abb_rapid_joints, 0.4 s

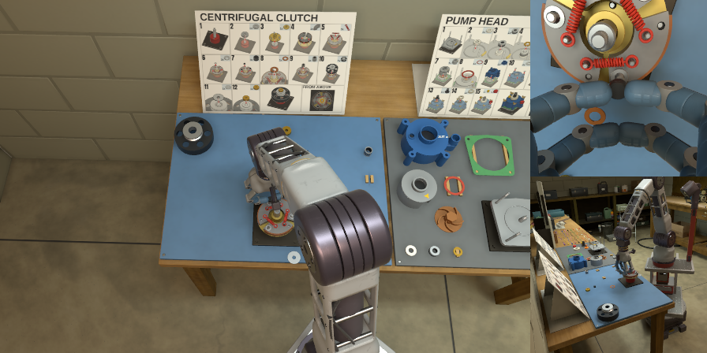R joints 30 16 123 0 41 -83, 677 -221 84, 0 0 -100, 60 80 0, 8, tips 18 -12 130, 18 12 130, -18 6 130, -18 -6 130. Torso joints 346. Base. Camera 400 123 1199, 26 -31 -92, -77 -64 0
MoveAbsJ [30.4,16.0,122.7,-0.3,41.2,-83.4], vmax, fine, tool0;
g_MoveTo 8.2;
Set_thumb [18.4,-12.0,130.4];
Set_index [18.4,12.2,130.2];
Set_middle [-18.4,5.7,129.8];
Set_ring [-18.4,-5.9,129.7];
Set_torso [346.4];
Set_base [0.0,0.0,0.0];

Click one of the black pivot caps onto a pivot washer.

MoveAbsJ [30.4,16.2,122.9,0.0,40.9,-83.6], vmax, fine, tool0;
g_MoveTo 0.0;
Set_thumb [18.4,-4.1,125.6];
Set_index [18.4,-0.7,123.0];
Set_middle [-18.4,-4.5,123.1];
Set_ring [-18.4,4.4,123.0];
